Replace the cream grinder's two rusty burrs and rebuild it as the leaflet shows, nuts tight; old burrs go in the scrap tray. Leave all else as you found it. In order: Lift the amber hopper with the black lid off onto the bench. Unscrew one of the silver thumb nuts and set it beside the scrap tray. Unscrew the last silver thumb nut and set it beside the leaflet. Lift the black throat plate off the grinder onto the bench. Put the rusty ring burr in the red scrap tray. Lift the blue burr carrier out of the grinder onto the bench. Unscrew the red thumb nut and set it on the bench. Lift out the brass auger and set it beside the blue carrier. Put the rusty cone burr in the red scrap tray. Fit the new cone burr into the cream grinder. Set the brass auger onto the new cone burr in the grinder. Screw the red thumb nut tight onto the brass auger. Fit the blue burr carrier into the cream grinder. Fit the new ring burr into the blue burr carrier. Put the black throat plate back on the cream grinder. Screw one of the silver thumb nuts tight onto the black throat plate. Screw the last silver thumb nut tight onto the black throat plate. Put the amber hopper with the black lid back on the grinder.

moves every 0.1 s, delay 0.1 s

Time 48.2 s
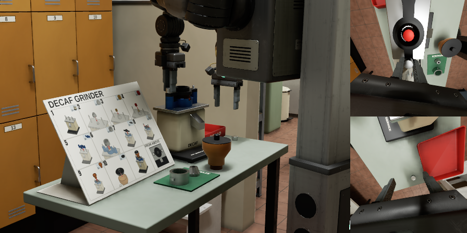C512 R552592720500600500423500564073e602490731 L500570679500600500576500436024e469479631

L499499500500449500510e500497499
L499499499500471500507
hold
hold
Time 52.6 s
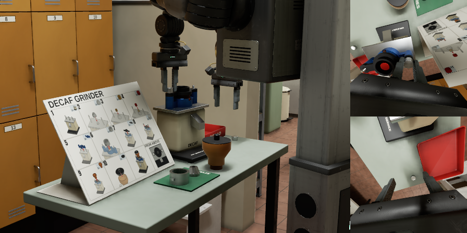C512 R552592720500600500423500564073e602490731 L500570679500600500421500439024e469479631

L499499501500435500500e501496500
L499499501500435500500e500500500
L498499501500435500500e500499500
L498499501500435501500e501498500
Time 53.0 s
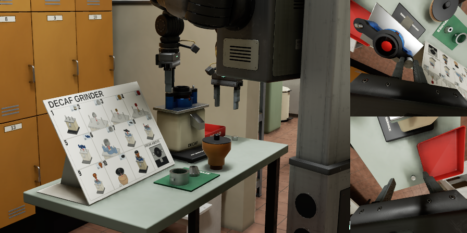C512 R552592720500600500423500564073e602490731 L500570679500600500498500400024e469478631

L498499501500435501500e501498500
L498499500500436501500e500500500
L498499500500436500500e500499500
L499499500500435500500e501497500
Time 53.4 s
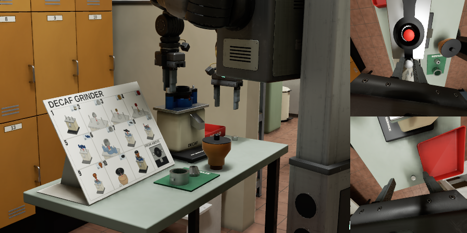C512 R552592720500600500423500564073e602490731 L500570679500600500577500436024e469478631

L499499500500448500510e502496500
L499499500500472500507
hold
hold
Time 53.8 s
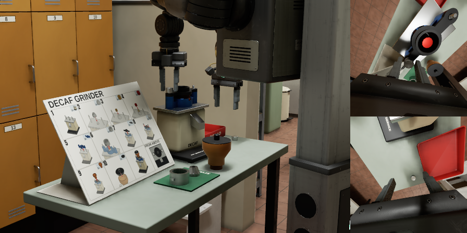C512 R552592720500600500423500564073e602490731 L499570679500600500598500478034e469477631

L500500499500500500500
hold
hold
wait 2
L500500500500525500500
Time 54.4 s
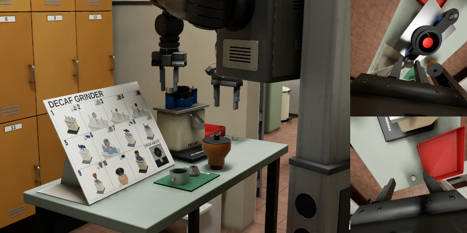C512 R552592720500600500423500564073e602490731 L499570679500600500598500478031e469477631

L500500500500550500500
L500500500500563500500e508484501
L501500500500565500500
L501499500500565500500
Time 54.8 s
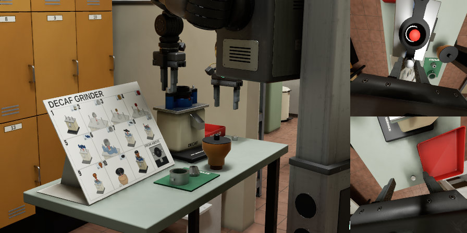C512 R552592720500600500423500564073e602490731 L499570679500600500555500417031e472473631

L500499500500564500500
L499500499500565500500e510484501
L500500500501565500500
L500499500501565500500
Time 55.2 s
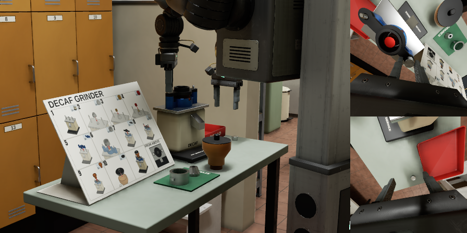C512 R552592720500600500423500564073e602490731 L499570679500600500469500405031e476467632

L500499500501564500500e506492500
L500500500500564500500
L500500500500564500500e501498500
L500500499500564500500e499500500
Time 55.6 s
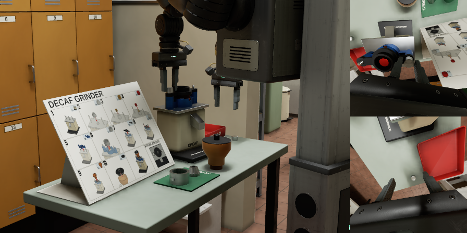C512 R552592720500600500423500564073e602490731 L499570679500600500407500464031e478464632

L500500500500565500500e498501499
L500500499500565500500e499502500
L500499500500564500500e500500500
L500500500500565500500e500499500
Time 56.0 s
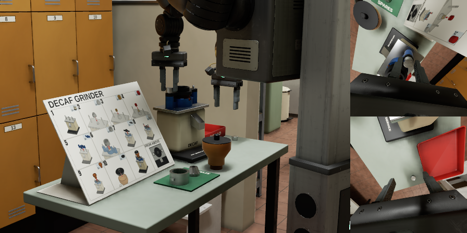C512 R552592720500600500423500564073e602490731 L499570679500600500414500551031e477464632

L500500500500565500500e500500500
L500500500500564500500e500500500
L500500500500564500500e499500499
L500500499500564500500
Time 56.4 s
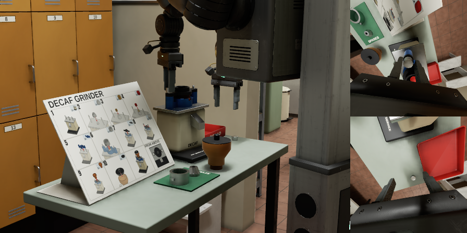C512 R552592720500600500423500564073e602490731 L499570679500600500485500599031e478464632

L500500499500561500487
L500499500500540500500
L500499500500517500500
hold
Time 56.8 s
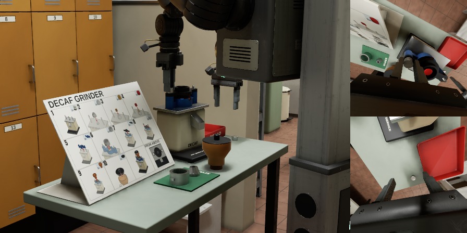C512 R552592720500600500423500564073e602490731 L499570679500600500542500591024e480462632

L500500500500496500500
L500500500500475500500
L500500500500452500500
L500500500500439500490
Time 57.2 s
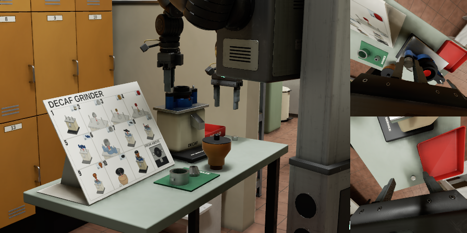C512 R552592720500600500423500564073e602490731 L499570679500600500511500599024e478464632

L500500500500437499500
L500500501500436499500
L500500501500436500500
L500500501500437500500
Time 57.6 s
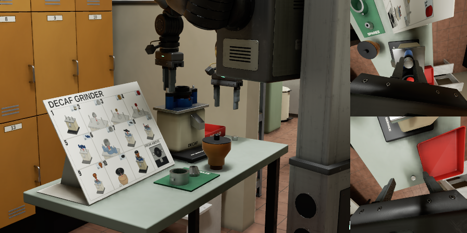C512 R552592720500600500423500564073e602490731 L499570679500600500430500572024e473470631

L500500501500437500500e493511499
L500500501500436500500
L500500501500436500500
L499500502500436500500
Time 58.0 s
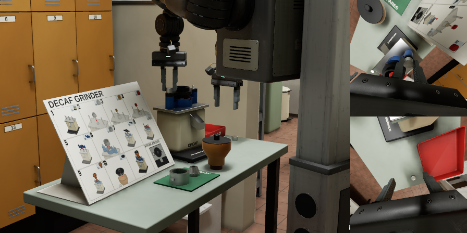C512 R552592720500600500423500564073e602490731 L500570679500600500400500492024e470475631

L499500502500437500500
L499500501500436500500e498505500
L499500501500436500500e500499500
L499500501500436501500e501497500
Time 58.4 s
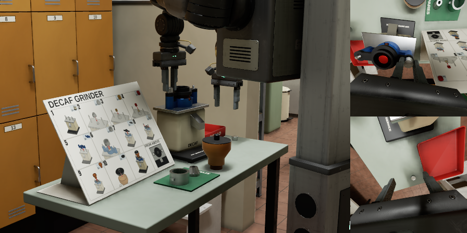C512 R552592720500600500423500564073e602490731 L500569679500600500434500425024e469479631

L498500501500436501500e501498500
L498500501500437500500e501498500
L498500501500437500500e500500500
L498500500500437500500e500500500
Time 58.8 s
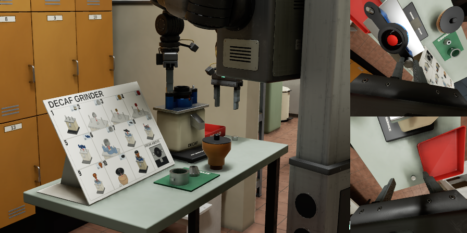C512 R552592720500600500423500564073e602490731 L500569679500600500527500404024e469478631

L498500500500436500500e500500500
L498500500500436500500e500500500
L499500500500436500500e500500500
L499500500500437500500e502498501
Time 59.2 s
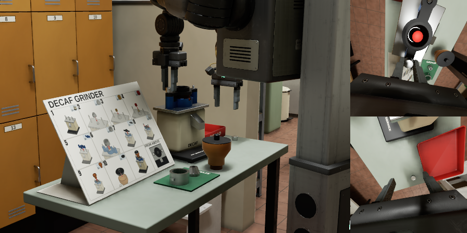C512 R552592720500600500423500564073e602490731 L500569679500600500592500460024e469478631

L499499500499441500500
L500498499499461500500
L500497500500484500500
L500497500
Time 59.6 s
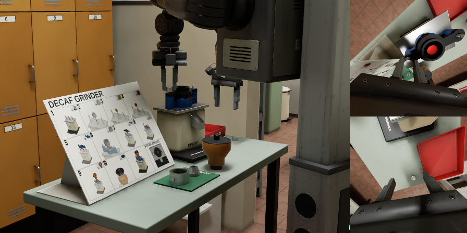C512 R552592720500600500423500564073e602490731 L499569679500600499599500515024e469479631

hold
L500499499500500500500
hold
hold
R497491498 L500493500
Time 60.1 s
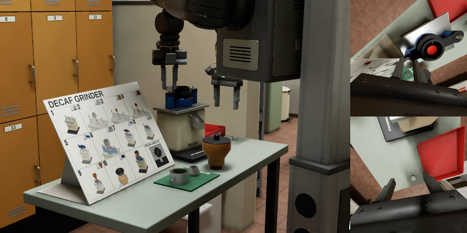C512 R552592720500600500423500564073e602490731 L499568679500600500599500516024e469478631

R493480495 L500485499500501500500
R487465490 L499482493500506500500e499479493
R482455486 L497486484500514500500e496476489
R477451484 L493498469500527500500e486482482
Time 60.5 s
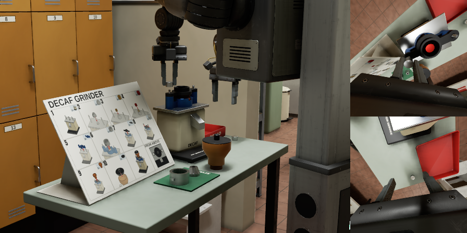C512 R548583717500600500423500564073e600482729 L499563678500600500599500510024e468472628

R473454481 L490509457500539500500e477490476
R468460477 L489518451500545499500e471502474
R463467474 L489522450500546499500e472508475
R458479471 L489524450499546500500e473512476
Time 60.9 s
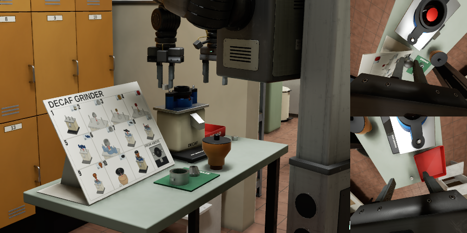C512 R537565709500600500423500564073e590471723 L495567661500600500591500458024e457471618

R456492470 L489524451500545500500e477512477
R454504469 L489525452500545500500
R456511470 L490526453500545500500
R465512475 L490527453499544500500
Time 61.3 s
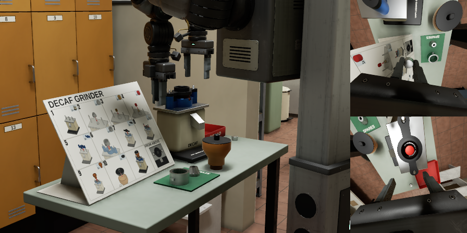C512 R519563697500600500423501564073e571472714 L491577642500600501548500412024e448477609

R475508482 L490528453499544501500
R488504491 L491529453500544500500
R497501497 L491529455500543500500
L491529455500542500500
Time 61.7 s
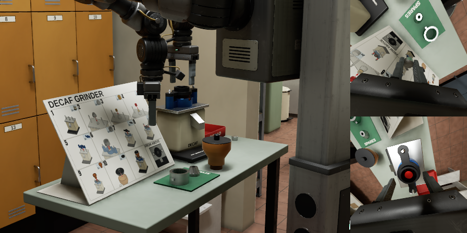C512 R510566691501600500423501564073e565475709 L486589623500600500488500401024e440488599

L490530455500542501500
R500500500 L490532455500542500500e482546453
L491532456500541500500
L490534457500541500500
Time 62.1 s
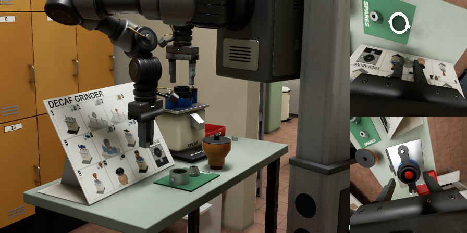C512 R510566691500600500423500564073e565475709 L482601605500600500436500423024e433504581

L491535459501539500500e494541439
L492537463501535500500e498538439
L493535468501529501500e503531450
L495530479500521501500
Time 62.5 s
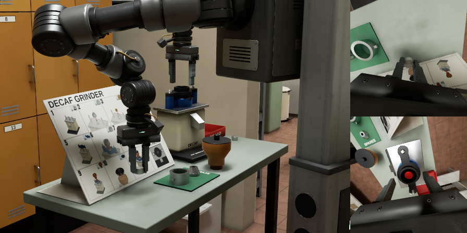C512 R510566691500600500423500564073e565475709 L479616589500600500406500465024e431519560

L498525488500512500500
L499519496500505500500
L500513499
L500507500
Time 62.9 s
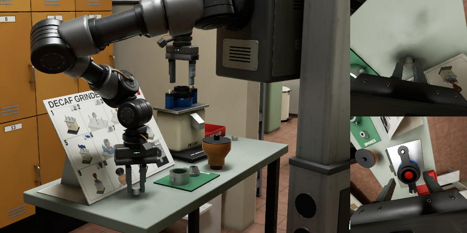C512 R510566691500600500423500564073e565475709 L478625584500600500402500479024e432523555

hold
hold
hold
R499500500
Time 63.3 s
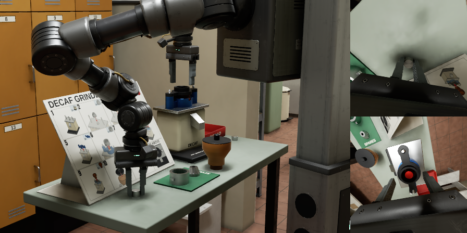C512 R510566691500600500423500564073e565475709 L478626584500600500402500480024e433524554

hold
hold
R499499500
hold
R499500500
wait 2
L500500500
hold
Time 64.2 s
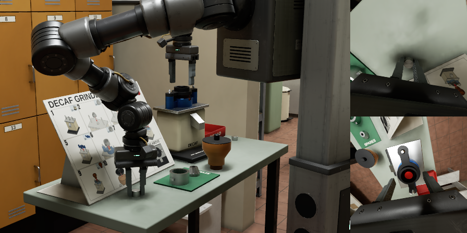C512 R510565691500600500423500564073e565475709 L478626584500600500402500480024e433524554

hold
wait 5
L500500500500500500515
hold
hold
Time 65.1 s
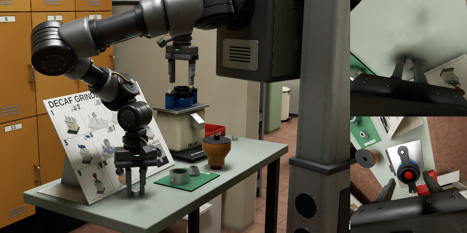C512 R510565691500600500423500564073e565475709 L478626584500600500402500480029e433524554

hold
L501498500
R500502500 L501493500
R500505500 L501485502500502500500
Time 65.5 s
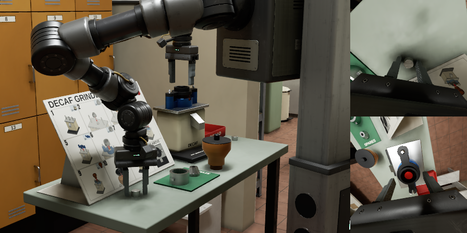C512 R510566691500600500423500564073e565475709 L478625584500600500402500480039e432524554

R500510500 L501475506500507500500
R501512500501500500500 L503469513500515500500
R501511500 L506467526500530500500
R501508500500500500476 L509469537500544500500e500478551
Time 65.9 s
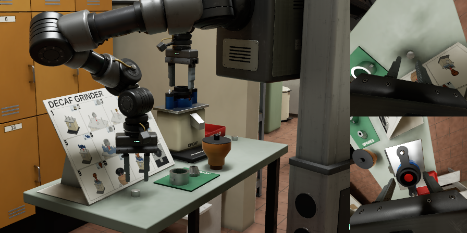C512 R510570691500600500423500564073e564477709 L479614589500600501400500501039e431517561

R500504501 L510472544500553500500e505477558
L511475546499556500500
L511478546499556500500
L511479546500556500500
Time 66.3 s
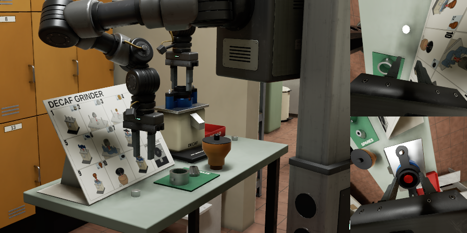C512 R510571691500600500424500564053e563478709 L483603608500600500428500570039e434508583

L511480546500557500500
R500500500500500500493 L511481546500557500500e516481541
R500500500500500500504e500501500 L512483546500556500500e517481538
Re500500500 L511485544500553500500e517483534
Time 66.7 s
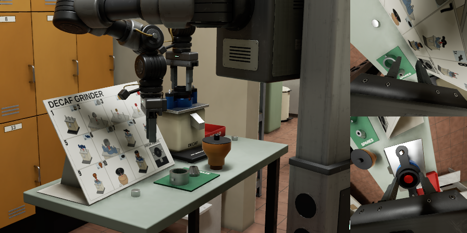C512 R510571691500600500424500564053e564478709 L488596626500600500499500600039e440501600

L508488534500542500500e513487525
L505492523500529500500
L503496511501515500500
L501499504
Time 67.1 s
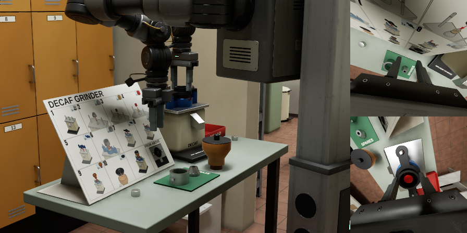C512 R510571691500600500424500564053e563478709 L490592637500600500542500591039e444497608

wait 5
R501500500
hold
hold
R501498500
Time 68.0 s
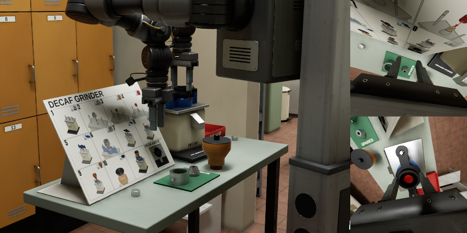C512 R510571691500600500424500564053e564478709 L490592637500600500543500590039e444497608

R501491500
R500483500
R500476500
R502473499e505475496
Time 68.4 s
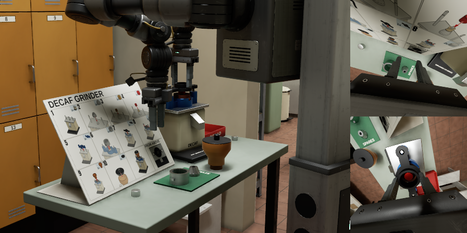C512 R510567691500600500424500564053e564476709 L490592637500600500543500590039e444497608

R514476496500501500500e513471500
R528485492500502500500
R542500489500503500500
R549514488500504500500
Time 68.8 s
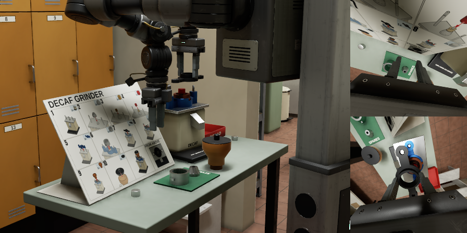C512 R520559688500600501425500566053e572467712 L490592636500600500543500590039e444497608

R551525488499504500500
R549531487499504499500
R545535488500503499500
R542537488500503499500
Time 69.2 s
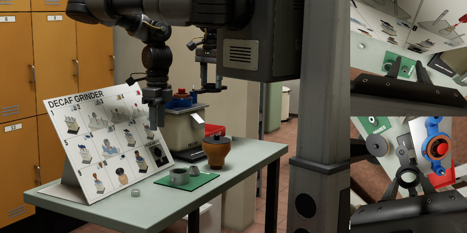C512 R539571684500600500429500570053e580475720 L491592637500600500543500590039e444497608

R541541489500503500500e508531512
R538543490500503500500e507537511
R535546491500503500500e507545510
R531549492
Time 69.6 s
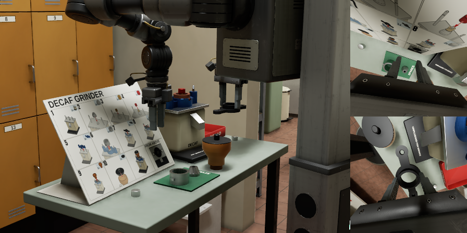C512 R554588679500600500432500573053e583490724 L491592637500600500543500590039e444497608

R526552493500502500500
R522553494
R516551496500501500500
R512548497500501500500
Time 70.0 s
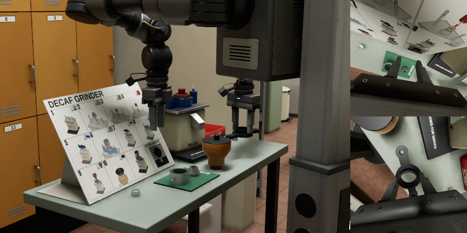C512 R564610677500600500433500574053e587511725 L490592637500600500543500590039e444497608

R506538498
R503528499
R500519500
R500513500
